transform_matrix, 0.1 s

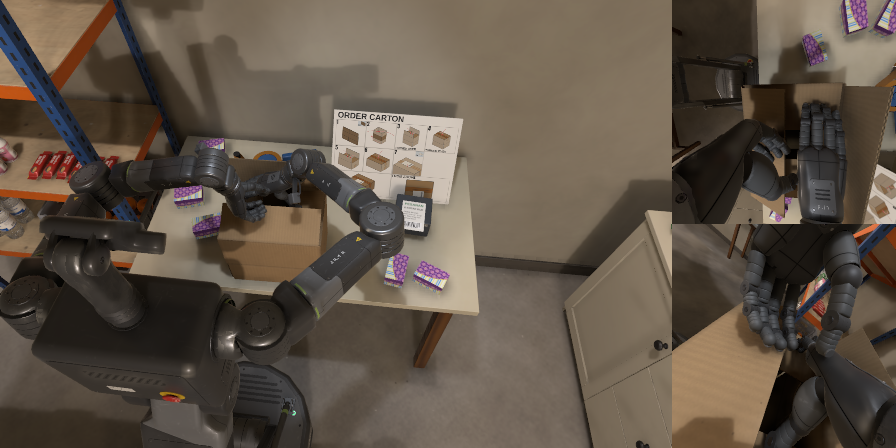R 477 -113 1016, 1 7 -100, 0 100 7, 96, tips 15 -37 106, 21 130 107, 6 130 108, -13 131 104, -31 125 83. L 437 -109 1107, 54 -63 -55, 36 -42 83, 31, tips 15 -24 125, 21 -69 126, 4 -71 126, -12 -70 122, -28 -72 109. Base. Camera -278 -391 2047, 57 6 -82, 11 -99 0
right matrix: -1.000 -0.002 0.006 0.477 -0.002 0.997 0.075 -0.113 -0.006 0.075 -0.997 1.016; gripper: 0.096; thumb: 0.015 -0.037 0.106; index: 0.021 0.130 0.107; middle: 0.006 0.130 0.108; ring: -0.013 0.131 0.104; little: -0.031 0.125 0.083
left matrix: 0.759 0.364 0.539 0.437 0.651 -0.417 -0.634 -0.109 -0.006 0.833 -0.554 1.107; gripper: 0.031; thumb: 0.015 -0.024 0.125; index: 0.021 -0.069 0.126; middle: 0.004 -0.071 0.126; ring: -0.012 -0.070 0.122; little: -0.028 -0.072 0.109
base: 0.000 0.000 0.000

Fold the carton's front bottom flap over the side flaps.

right matrix: -1.000 -0.005 0.003 0.477 -0.005 0.999 0.049 -0.114 -0.004 0.049 -0.999 1.016; thumb: 0.014 -0.036 0.106; middle: 0.005 0.124 0.111; ring: -0.013 0.132 0.104; little: -0.031 0.125 0.084
left matrix: 0.759 0.387 0.523 0.433 0.651 -0.447 -0.614 -0.109 -0.004 0.806 -0.591 1.085; gripper: 0.035; index: 0.021 -0.071 0.126; middle: 0.004 -0.080 0.128
